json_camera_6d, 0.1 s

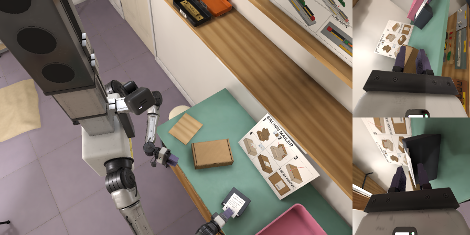R 287 523 1432, 75 -45 48, -13 62 78, 30. L -6 260 1538, 89 40 -20, -17 72 67, 27. Base. Camera 1594, -2 -47 -88
{"right": {"position": [0.287, 0.523, 1.432], "rotation": [0.647, 0.645, -0.406, -0.127, 0.616, 0.777], "gripper": 0.030}, "left": {"position": [-0.006, 0.260, 1.538], "rotation": [-0.414, 0.563, -0.715, -0.171, 0.724, 0.669], "gripper": 0.027}, "base": [0.000, 0.000, 0.000]}

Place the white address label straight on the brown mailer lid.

{"right": {"position": [0.287, 0.523, 1.432], "rotation": [0.647, 0.646, -0.406, -0.127, 0.616, 0.777], "gripper": 0.000}, "left": {"position": [-0.006, 0.260, 1.538], "rotation": [-0.414, 0.563, -0.715, -0.171, 0.723, 0.669], "gripper": 0.027}, "base": [0.000, 0.000, 0.000]}
